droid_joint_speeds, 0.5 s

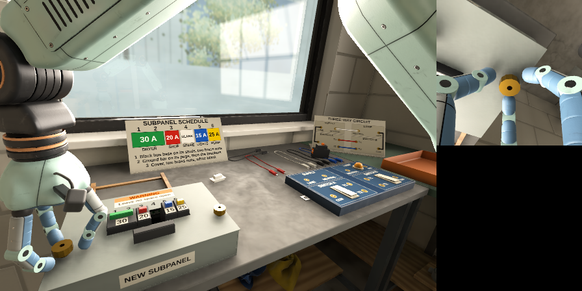R joints -43 28 85 -9 59 -32, 389 371 82, 0 0 -100, 19 98 0, 37, tips 0 -27 147, 23 13 147, -23 13 146. Torso joints 175. Base. Camera 59 332 330, 76 -57 -30, -59 -81 5

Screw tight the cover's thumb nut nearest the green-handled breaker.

[0.00, 0.00, 0.00, 0.00, 0.00, -2.15, 0.83, 0.000, 0.014, -0.002, -0.015, -0.008, -0.003, 0.014, -0.007, -0.003, 0.000, 0.000, 0.000, 0.000]
